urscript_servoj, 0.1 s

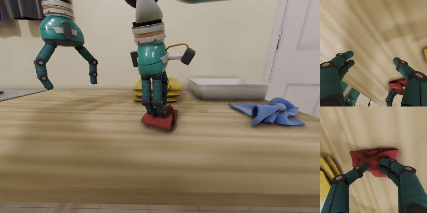R joints 117 36 -79 100 75 -93 -74, 515 -3 828, 29 -14 -95, -91 27 -32, 27, tips 0 -22 145, 12 22 146, -12 22 146. L joints 109 70 -68 92 -84 94 4, 561 237 883, 0 -1 -100, 72 -69 1, 91, tips 0 54 146, 12 -54 147, -12 -54 147. Torso joints 360. Base. Head 0 17. Camera 185 0 927, 96 0 -30, 0 -100 0
servoj([2.0480, 0.6363, -1.3856, 1.7491, 1.3104, -1.6303, -1.2841]) # right
rq_move(201) # right
set_thumb([0.000, -0.022, 0.145]) # right
set_index([0.012, 0.022, 0.146]) # right
set_middle([-0.012, 0.022, 0.146]) # right
servoj([1.9016, 1.2189, -1.1813, 1.6133, -1.4661, 1.6386, 0.0725]) # left
rq_move(71) # left
set_thumb([0.000, 0.054, 0.146]) # left
set_index([0.012, -0.054, 0.147]) # left
set_middle([-0.012, -0.054, 0.147]) # left
set_torso([0.360])
set_base([0.000, 0.000, 0.0000])
set_head([0.0000, 0.3004])

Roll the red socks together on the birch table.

servoj([2.0664, 0.6149, -1.4178, 1.7922, 1.2475, -1.6621, -1.2076]) # right
rq_move(209) # right
set_thumb([0.000, -0.020, 0.145]) # right
set_index([0.012, 0.020, 0.146]) # right
set_middle([-0.012, 0.020, 0.146]) # right
rq_move(70) # left
set_thumb([0.000, 0.055, 0.146]) # left
